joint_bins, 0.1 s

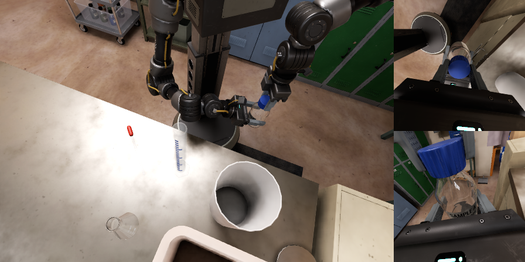R joints 2 14 -8 117 -67 -16 -146, 390 -38 87, 36 89 -28, 93 -37 0, 68. L joints 109 -9 -111 101 -63 16 88, 388 -46 177, 1 1 -100, 93 -37 0, 46. Torso joints 860. Camera 662 -470 753, -40 23 -89, 39 92 6

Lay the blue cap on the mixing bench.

128 128 128 128 128 128 128 135 125 129 132 127 123 127 169 83 128
